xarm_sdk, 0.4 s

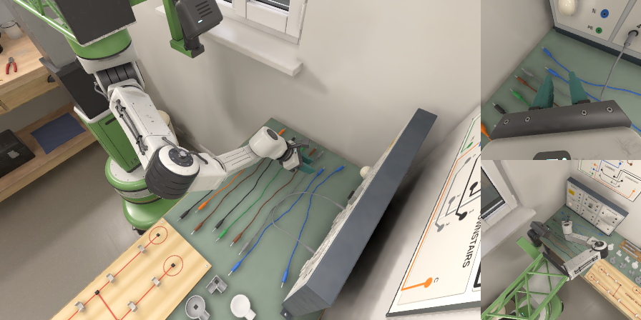R 853 305 956, 58 50 -64, 66 -75 1, 32. Base. Camera 994 -226 1691, -39 43 -81, 76 65 -2
arm.set_servo_cartesian([852.8, 305.4, 955.5, 179.3, -50.0, 41.7])
arm.set_gripper_position(289)
base.move(0.0, 0.0, 0.0)

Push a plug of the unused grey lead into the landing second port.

arm.set_servo_cartesian([825.7, 392.9, 923.1, 180.2, -50.1, 61.1])
